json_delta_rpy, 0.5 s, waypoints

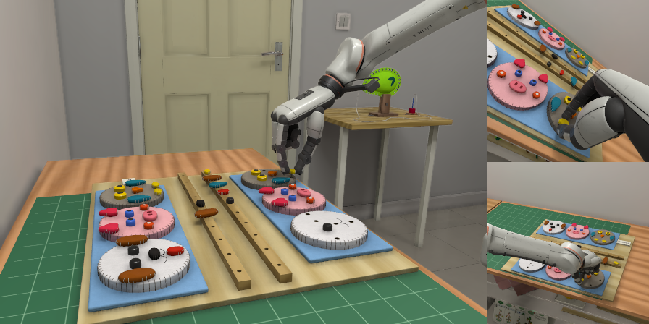R 513 -352 58, 9 0 -100, 100 -4 9, 1, tips 21 51 177, 23 83 178, 9 63 92, -14 60 82, -30 58 74. Base. Camera 909 497 321, -30 -92 -26, -95 31 1

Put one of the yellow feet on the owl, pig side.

{"arm": {"position": {"x": 0.0, "y": 0.0, "z": -4.0}, "rotation": {"roll": -0.1, "pitch": 0.0, "yaw": 0.0}, "thumb": {"thumb_x": 1.1, "thumb_y": 6.3, "thumb_z": -1.7}, "index": {"index_x": 0.7, "index_y": -5.8, "index_z": -1.7}, "middle": {"middle_x": -0.1, "middle_y": -0.1, "middle_z": -0.3}, "ring": {"ring_x": -0.2, "ring_y": 0.4, "ring_z": -0.2}, "little": {"little_x": 0.6, "little_y": 0.0, "little_z": -0.1}}, "base": {"forward": 0.0, "left": -0.3, "turn_left": 0.0}}
